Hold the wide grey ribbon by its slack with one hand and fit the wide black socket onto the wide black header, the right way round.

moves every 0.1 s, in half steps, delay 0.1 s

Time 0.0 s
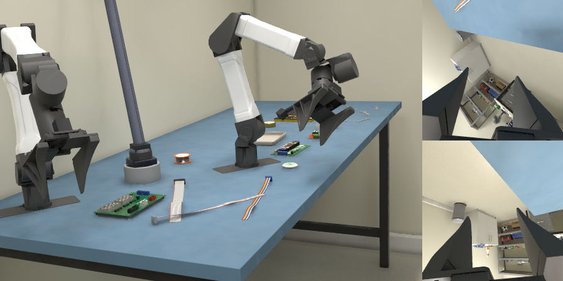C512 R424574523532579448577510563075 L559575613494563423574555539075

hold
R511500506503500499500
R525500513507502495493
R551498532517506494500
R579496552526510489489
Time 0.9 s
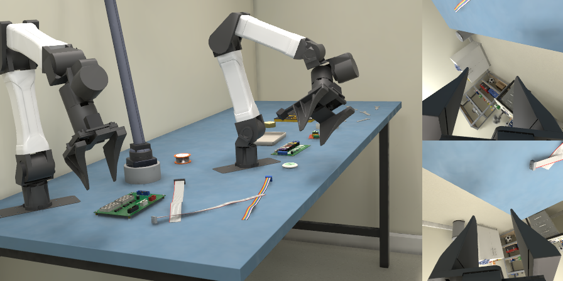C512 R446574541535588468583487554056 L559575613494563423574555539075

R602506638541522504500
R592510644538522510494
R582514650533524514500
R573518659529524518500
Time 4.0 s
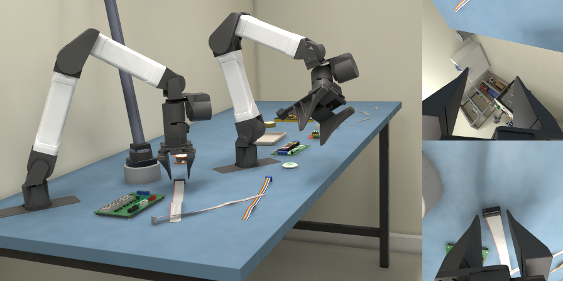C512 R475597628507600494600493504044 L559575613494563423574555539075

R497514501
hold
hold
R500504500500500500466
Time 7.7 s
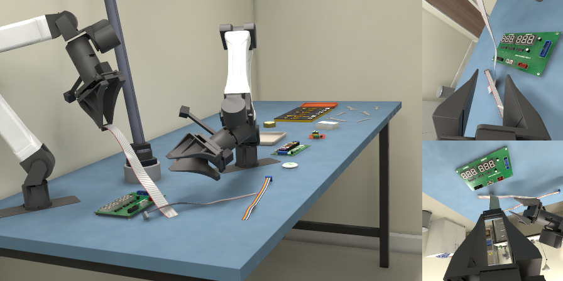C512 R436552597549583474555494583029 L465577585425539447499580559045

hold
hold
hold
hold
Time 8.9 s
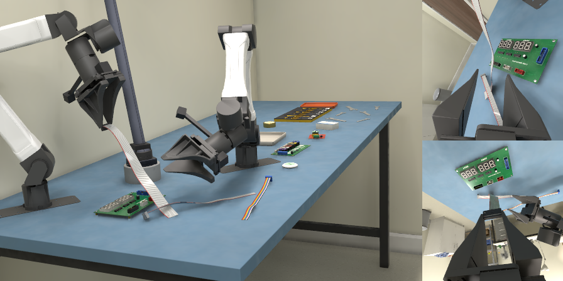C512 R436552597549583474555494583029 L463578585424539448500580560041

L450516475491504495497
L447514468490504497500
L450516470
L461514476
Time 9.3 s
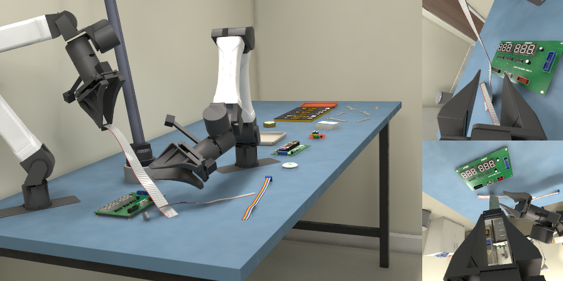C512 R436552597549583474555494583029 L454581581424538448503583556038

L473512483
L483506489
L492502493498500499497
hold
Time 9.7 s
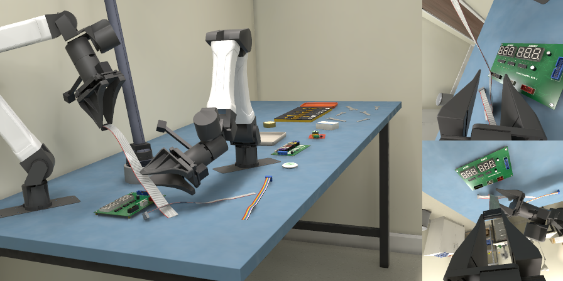C512 R436552597549583474555494583029 L451583579424538448503583556035

L497500496500500500465
hold
hold
hold
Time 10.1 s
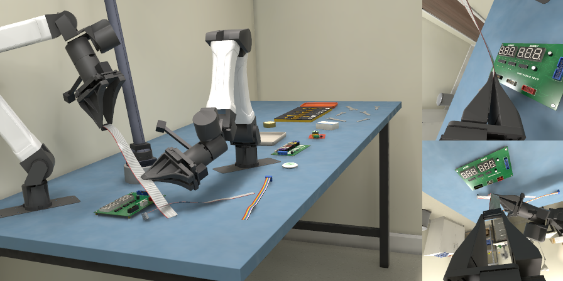C512 R436552597549583474555494583029 L451583578424538448503583556002

hold
hold
hold
hold
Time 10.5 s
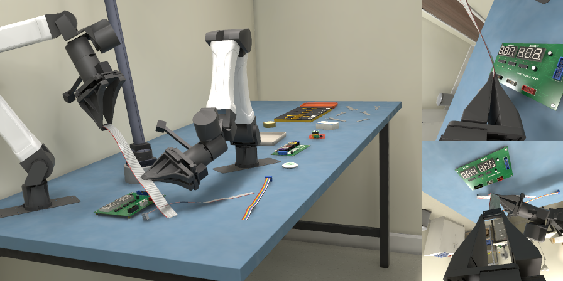C512 R436552597549583474555494583029 L451583578424538448503583556002

hold
hold
R493492496502496492500 L499502497498498499500
R494502494503496495500 L503506495499496497500
R496520491503496499500 L511512492497492496500
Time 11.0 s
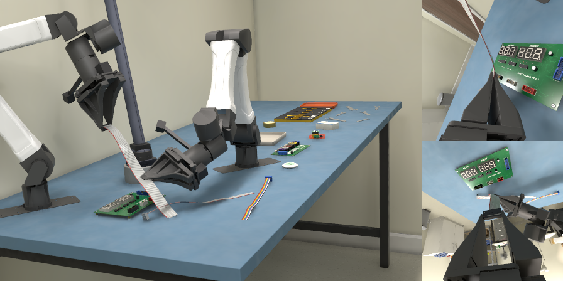C512 R435554597549583474554494584029 L451583578425538447503583555002

R498536483503496504500 L517518489497490494500
R505556471503496511500 L528522483496488491500
R511570458504496514500 L539524471496484486500
R500496500500502500500 L496496503501502503500
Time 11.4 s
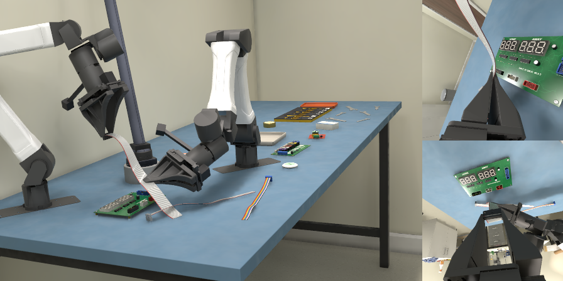C512 R436558597547585478548496588029 L455585575430540441503585553002

hold
hold
hold
L497500501500500500500
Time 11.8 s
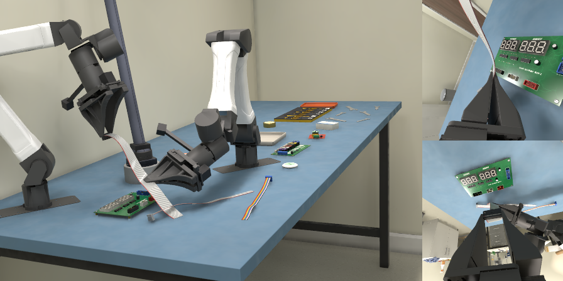C512 R435558597546586477549496587029 L453584577427538444503584554002

hold
hold
hold
R508498493 L505500496498498499500
R518504485 L513504489497496496500
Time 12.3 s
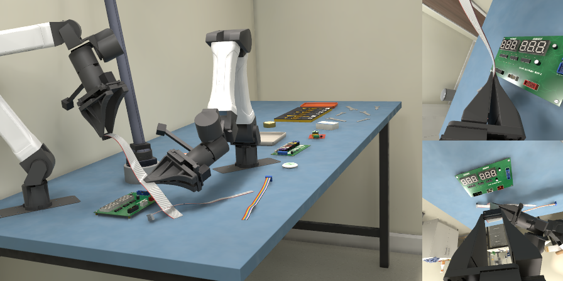C512 R436559597546586478549496587029 L453584577427539443503584554002

R532512472500502500500 L526508478497492494500
R540524460501502503500 L543512464497486489500
R543538451501500507500 L554512452494482485500
R540552444502498513500 L556512448494484485500
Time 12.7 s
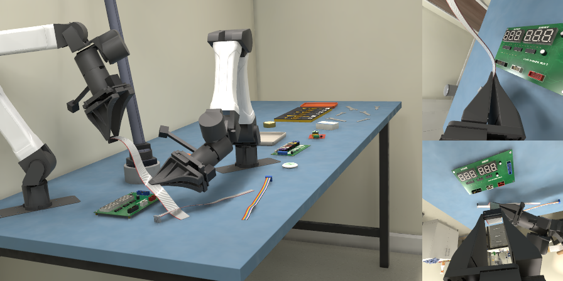C512 R441562591545586478550496587029 L459586572433541438504585552002

R534564441503494515500 L552510447493488484500
R527570442505492516500 L549506445493490484500
R525574443506492515500 L549502445493492484500
R526572444504492514500 L548498446492492482500
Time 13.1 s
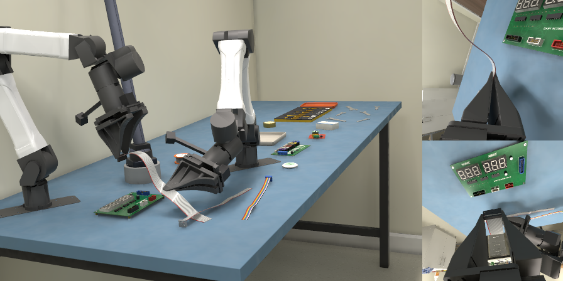C512 R446571583539590481546499589029 L467587564441544433508586550002

R527570442501494510500 L549496447490492481500
R529564443499494506500 L548494451488494480500
R525558450 L543494460489494483500
R523550462 L536494467491494484500
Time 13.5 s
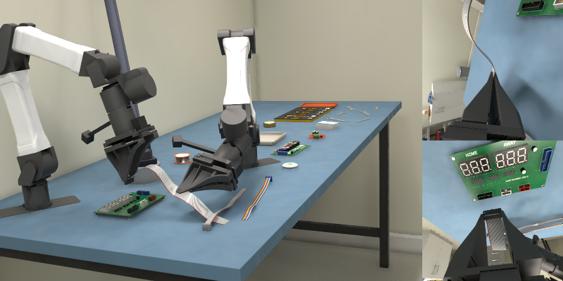C512 R451584572534592483543501590029 L476586555450547427516588545002

R516538475500498500500 L526496478
R512524486 L516498484495498493500
R507514492
L503500495497500496500
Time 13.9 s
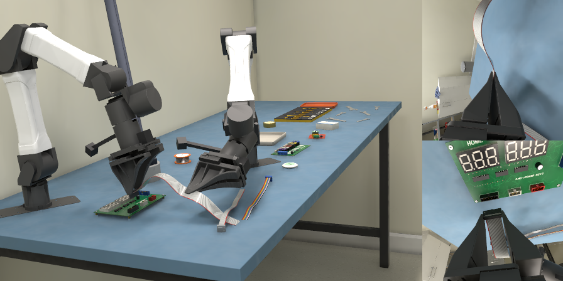C512 R453589569534592483542501591029 L480586553454547425519588544002

hold
hold
hold
R501508498
R498516499500500500500
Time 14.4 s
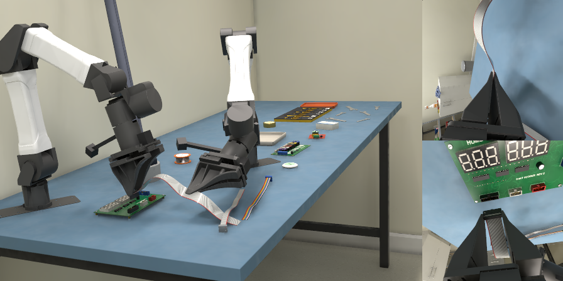C512 R453589569534592483542501591029 L480586552454547425519588543002

R496524500
R496528498
R498524499500500500500
R501518498
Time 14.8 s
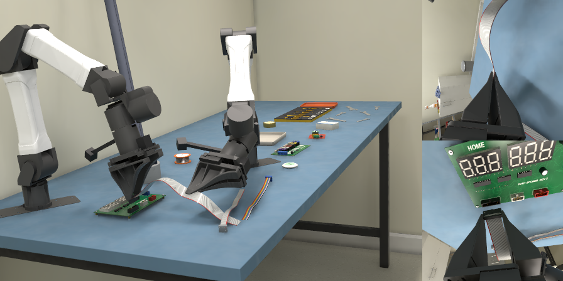C512 R452592569534593483542501591029 L480586552454547425519588543002

hold
hold
hold
R501506498
R500508496498502499500
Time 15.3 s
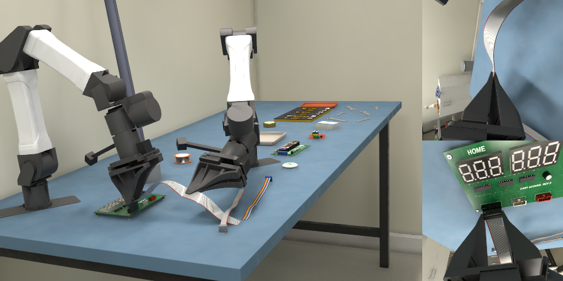C512 R452594569534593483542501591029 L480586552454547425519588543002

R500508496
R502508496
R497514501501500503500
R489520503502500505500
R487520502
hold
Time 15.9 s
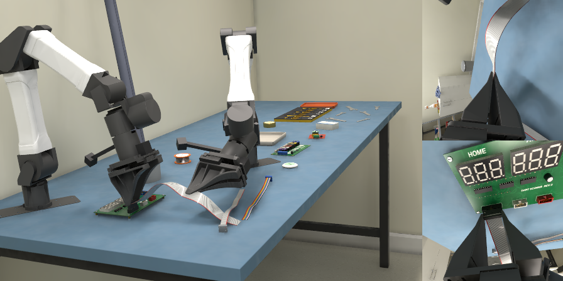C512 R451595569533593483542501591029 L480586552454547425519588543002

hold
R475532509505500512500
R462544516507500516500
R450554520509500521500
R436564524510500528500
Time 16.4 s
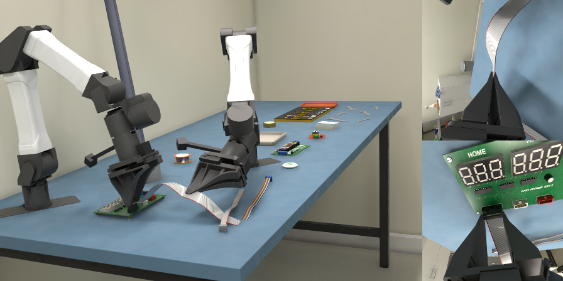C512 R451595569534593483542501591029 L480586552454547425519588543002

R424570527513500535500
R411576529515500540500
R404582534516500545500
R395586538517500548500
R389586540518500551500
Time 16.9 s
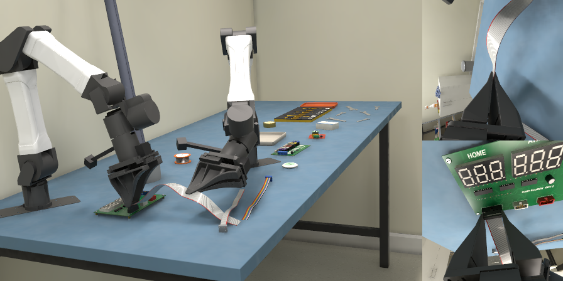C512 R451597570533593484542501591029 L480586552454547425519588543002

R385586539519500552500
R383584538
R389580540518500551500
R407564531514500544500
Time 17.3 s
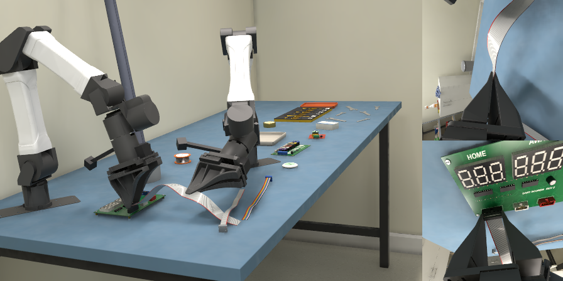C512 R450598570533593485542500591029 L480586552454547425519588543002

R428550522511502534500
R447536517509500525500
R466524511505500516500
R486508504502500508500
R502494496500502500500
R515484494498500495500
R521476491497500489500
R524474490
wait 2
R520478493496500491500 L501502498
R516484495498500492500 L501506498498500499510
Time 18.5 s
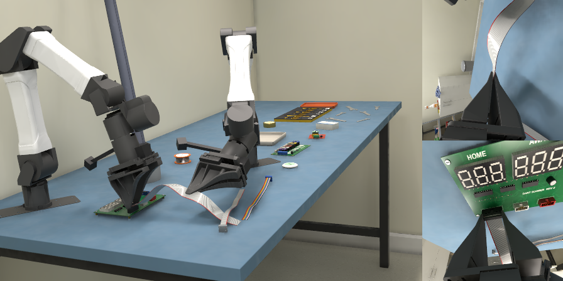C512 R451596569535592483542501591029 L480586552454547425519588543002

R511488497498500495500 L499508497498500499508
R505492498499500497515 L501512498498500499521
R504494497
hold
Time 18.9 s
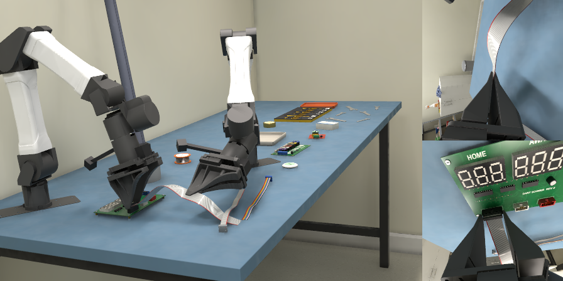C512 R451596569535592483542501591043 L480587552454547424519588543002

R504492497
R504490497 L504504505
R504482500 L512496520
R503472499 L519484536
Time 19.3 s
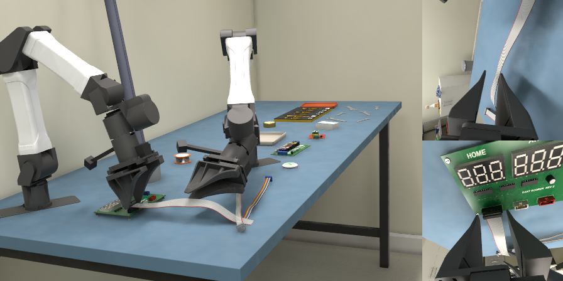C512 R452595569536592483542501591044 L480588553454547425520588543023

R499460497 L528466549
R496450498499500497500 L534450555
R490438497498500495500 L537438561
R487432495499500493500 L538432564
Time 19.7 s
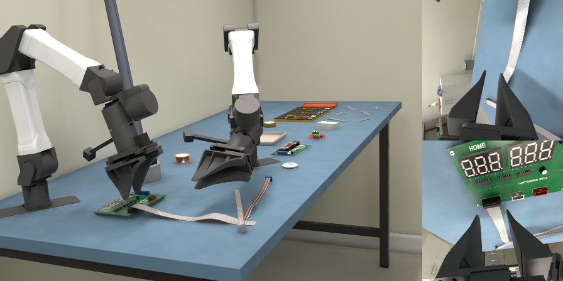C512 R451589569536592482542501591044 L485581560454547424520588543023

R486438492499498493500 L533440557
R489452494499498493500 L523454545
R493472496 L514476528
hold
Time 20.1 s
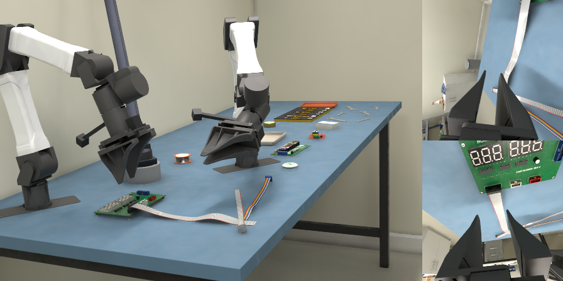C512 R449580568540590482542500591044 L490571568454546424520589542023

hold
hold
hold
hold
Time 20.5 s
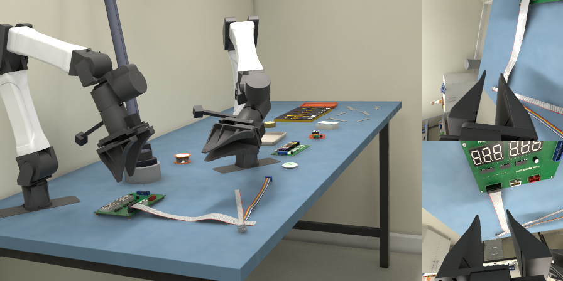C512 R449579568540590482542500591044 L490570569454547424520588542023

hold
hold
hold
hold
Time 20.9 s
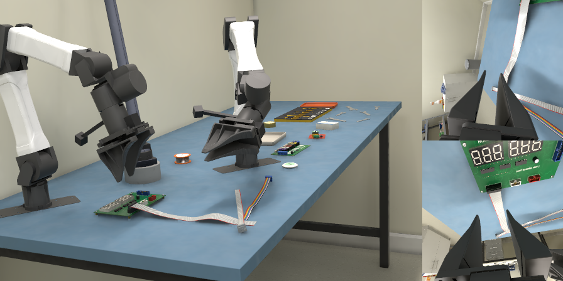C512 R449579568540590482542500591044 L490570569454547424520588542023

done
